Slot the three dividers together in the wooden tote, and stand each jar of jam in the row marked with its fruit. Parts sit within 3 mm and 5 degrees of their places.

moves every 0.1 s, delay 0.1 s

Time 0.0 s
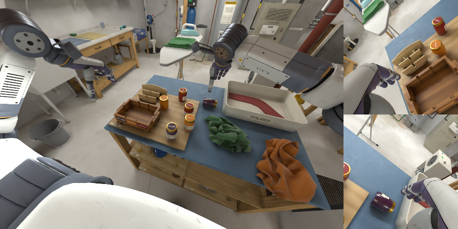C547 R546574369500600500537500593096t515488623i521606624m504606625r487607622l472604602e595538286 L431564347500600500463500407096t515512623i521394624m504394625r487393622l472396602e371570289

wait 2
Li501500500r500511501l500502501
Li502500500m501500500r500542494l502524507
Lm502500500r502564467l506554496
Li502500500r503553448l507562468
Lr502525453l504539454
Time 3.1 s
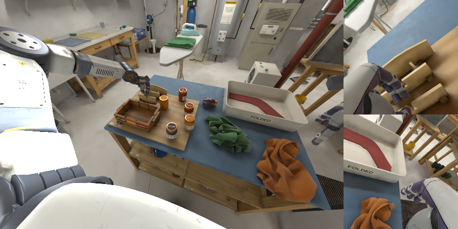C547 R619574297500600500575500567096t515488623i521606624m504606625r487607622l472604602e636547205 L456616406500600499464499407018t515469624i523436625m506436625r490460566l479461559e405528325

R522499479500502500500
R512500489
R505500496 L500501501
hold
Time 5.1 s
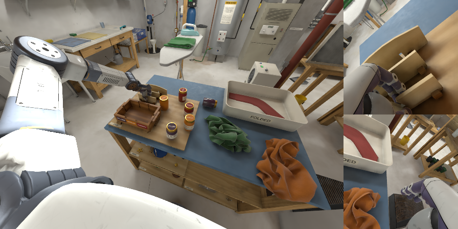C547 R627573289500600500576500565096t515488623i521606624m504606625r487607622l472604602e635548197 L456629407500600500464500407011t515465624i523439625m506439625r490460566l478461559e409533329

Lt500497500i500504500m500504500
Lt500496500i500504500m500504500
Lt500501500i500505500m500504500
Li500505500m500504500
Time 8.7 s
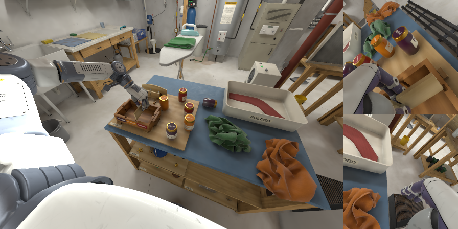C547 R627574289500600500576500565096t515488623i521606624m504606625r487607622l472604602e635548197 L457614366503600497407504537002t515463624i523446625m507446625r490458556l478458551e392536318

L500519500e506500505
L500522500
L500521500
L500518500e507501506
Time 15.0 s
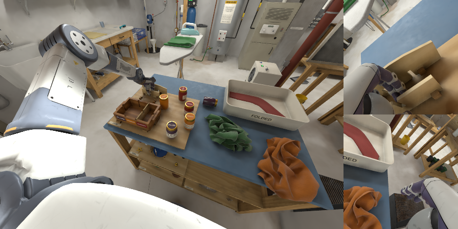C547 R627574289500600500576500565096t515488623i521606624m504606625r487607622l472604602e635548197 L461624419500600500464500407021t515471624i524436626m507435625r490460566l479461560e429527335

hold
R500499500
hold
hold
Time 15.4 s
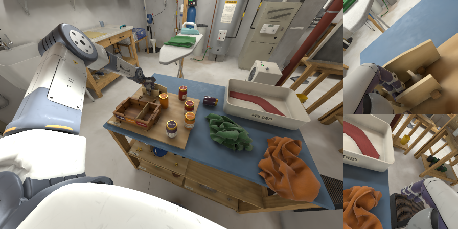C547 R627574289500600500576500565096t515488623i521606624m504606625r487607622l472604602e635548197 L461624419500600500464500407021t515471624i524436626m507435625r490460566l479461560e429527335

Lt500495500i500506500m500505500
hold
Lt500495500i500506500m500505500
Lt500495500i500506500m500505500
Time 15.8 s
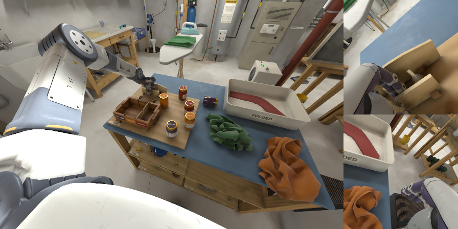C547 R627574289500600500576500565096t515488623i521606624m504606625r487607622l472604602e635548197 L461624419500600500464500407012t515467625i524441626m507439625r490460566l479461560e429527335

Lt500495500i500506500m500505500
Lt500495500i500506500m500505500
Lt500495500i500502499m500506500
Lt500498499i499504499m499501499
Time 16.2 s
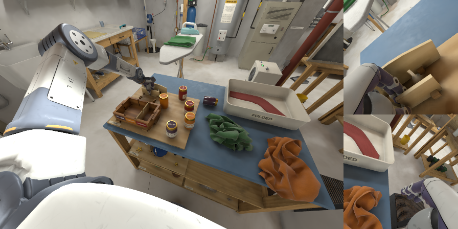C547 R627574289500600500576500565096t515488623i521606624m504606625r487607622l472604602e635548197 L461624419500600500464500407004t515463625i524445627m507444626r490460566l479461560e429527335

Lt500494498i499505498m499503498r500500499l500500499
Lt501489496i498508498m499504497r500500497l500500497
L500497500t501487495i498508497m500506497
L500489500t501488496r500500497
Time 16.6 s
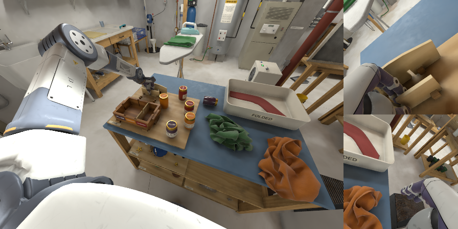C547 R627574289500600500576500565096t515488623i521606624m504606625r487607622l472604602e635548197 L461624419500600500464500407002t515462624i524445626m506445625r490460564l479461557e429527335

L499478497500502500500r500500497l501499498e488488493
L496466489500506500500l501499498e471484486
L491462481500512500500i498508497r500500497l501499498e453489480
L489468476500523500500r500499497l500500498e443506479
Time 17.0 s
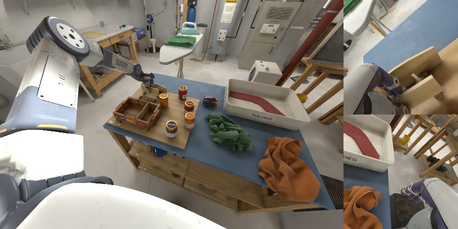C547 R627574289500600500576500565096t515488623i521606624m504606625r487607622l472604602e635548197 L459614416500600500459500409001t515462624i524446626m507445625r490460561l479460555e418522330

L487479474500531499500e444520480
L486486472500535499500r500499497l500500498
L487489470500536499500
L487492468499536499500
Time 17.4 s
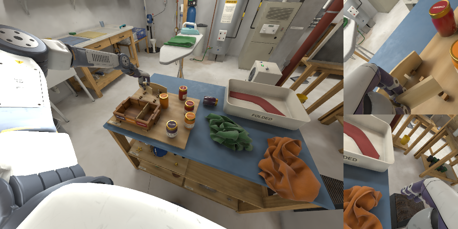C547 R627574289500600500576500565096t515488623i521606624m504606625r487607622l472604602e635548197 L455605405500600501425501434001t515462624i524446626m507445625r490459558l478460553e399530322

L486494468499535499500r500499499l500499499
L486496468499536499500
L486498468500536499500e492507495
L486501468499536499500r500499499l500499499e497501497
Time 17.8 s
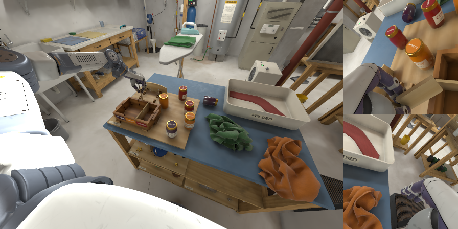C547 R627573289500600500576500565096t515488623i521606624m504606625r487607622l472604602e635548197 L448603390501600501401501485001t515462624i524446626m507445625r490458557l478459552e392536318

L486502468499535499500e498501498
L486504467499533499500e497502498
L487506468499528499500e495500495
L489506474499516499500e493498493
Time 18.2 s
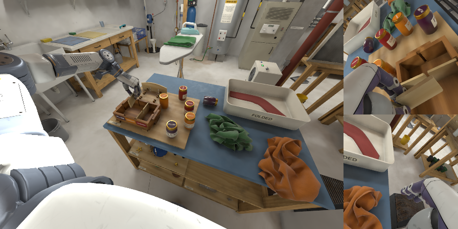C547 R627574289500600500576500565096t515488623i521606624m504606625r487607622l472604602e635548197 L443604379502600500403502526001t515462624i524446626m507445625r490457556l478458551e390536316

L492505481499506500500
hold
R500500500
hold
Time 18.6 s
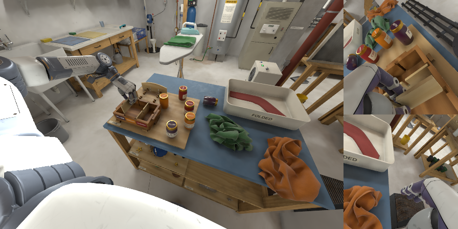C547 R627574289500600500576500565096t515488623i521606624m504606625r487607622l472604602e635548197 L440605372502600499406502535001t515462624i524446626m507445625r490457556l478458551e387536314

hold
L500503499499499500500
L500506499499499501500
L500509499499499501500
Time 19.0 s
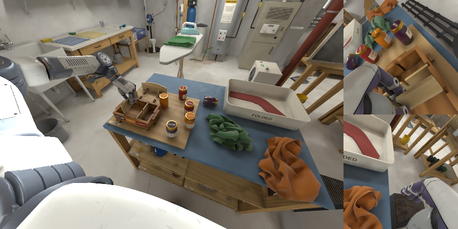C547 R627574289500600500576500565096t515488623i521606624m504606625r487607622l472604602e635548197 L440607372502600498406502534001t515462624i524446626m507445625r490457556l478458551e388536314

L500511500
L500515500
L500519500
L500521500
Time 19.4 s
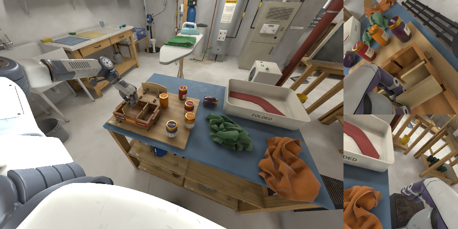C547 R627574289500600500576500565096t515488623i521606624m504606625r487607622l472604602e635548197 L440612372501600498406502534001t515462624i524446626m507445625r490457556l478458551e389538316

L500521500
L500518500
L500514500501500500500
L500510500
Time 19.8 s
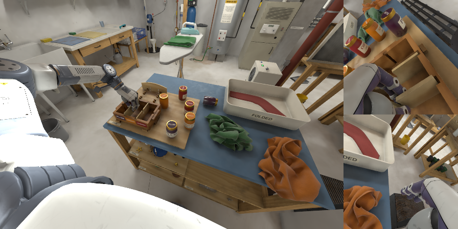C547 R627574289500600500576500565096t515488623i521606624m504606625r487607622l472604602e635548197 L440620372501600498406502534001t515462624i524446626m507445625r490457556l478458551e390540317

L500507500
L500504500e504496503
L500502500e503496502
hold
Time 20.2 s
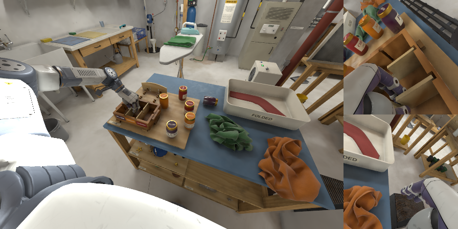C547 R627574289500600500576500565096t515488623i521606624m504606625r487607622l472604602e635548197 L440622372501600498406502534001t515462624i524446626m507445625r490457556l478458551e391539318

hold
L500500500t501491497i499505498m499503499
Lt500497499i500502499m500501499
Lt500501500i500499500m500499500
Lt500503500i500497500m500497500
Lt500505500i500495500m500495500
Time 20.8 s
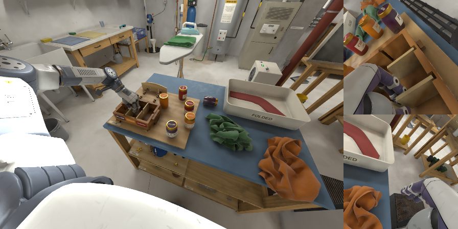C547 R627574289500600500576500565096t515488623i521606624m504606625r487607622l472604602e635548197 L440622372501600498406502534005t515464625i524444626m507444625r490457556l478458551e391539318

Lt500509500i499489500m500491500r500500503l501502502
L500499500t500506500i500492500m500493500r500501504l500501503
Lr500502507l500501504
Lr500501504l500501503
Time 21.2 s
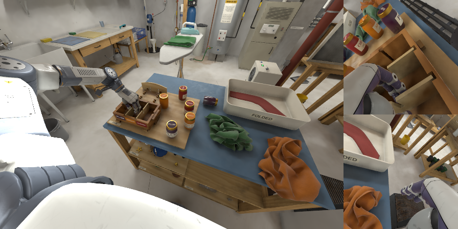C547 R627574289500600500576500565096t515488623i521606624m504606625r487607622l472604602e635548197 L440622372501600498406502534020t515471624i524435626m507436625r490459560l478459554e391539318

L500496500r500500504l501503504
L500489500r500500502l501502503
L500478500500498500500r500500502l501500504
L500466500500494500500r500500502l501500502
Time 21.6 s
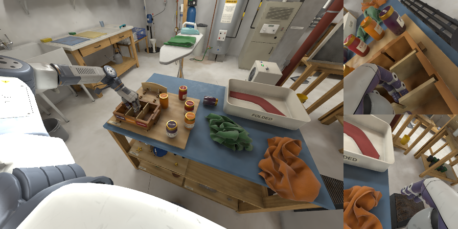C547 R627574289500600500576500565096t515488623i521606624m504606625r487607622l472604602e635548197 L440618372501600498406502533021t515471624i524435626m507435625r490459564l479461558e390537316

L500463499500487500500r500500502l500500501
L500472499500477500500r500501501l500500501
L500481499499469500500r500501501
L499485499499467501500
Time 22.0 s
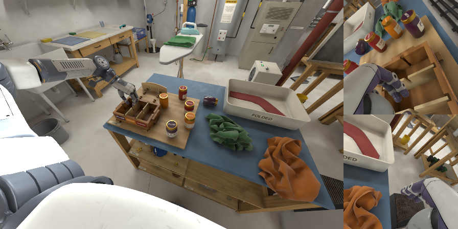C547 R627574289500600500576500565096t515488623i521606624m504606625r487607622l472604602e635548197 L440605372501600498400501498021t515471624i524435626m507435625r490460566l479461560e382535307

L499485499500466501500
L500484498501466501500
L501484498500466500500
L501484498500467500500
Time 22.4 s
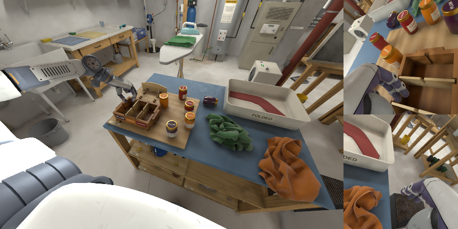C547 R627574289500600500576500565096t515488623i521606624m504606625r487607622l472604602e635548197 L440598371501600499412500452021t515471624i524435626m507435625r490460566l479461560e373541296

L501484499500467500500
L500485500500468501500
L500486500500473501500
L500487499500481500500
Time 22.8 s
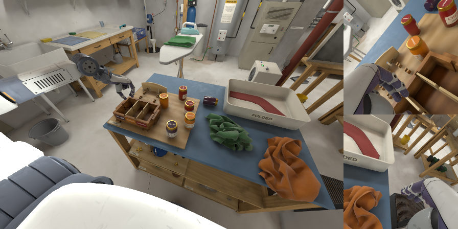C547 R627574289500600500576500565096t515488623i521606624m504606625r487607622l472604602e635548197 L440593371500600500436500423021t515471624i524435626m507435625r490460566l479461560e370549291

L500491499500489500500
L499496500
hold
L500500500
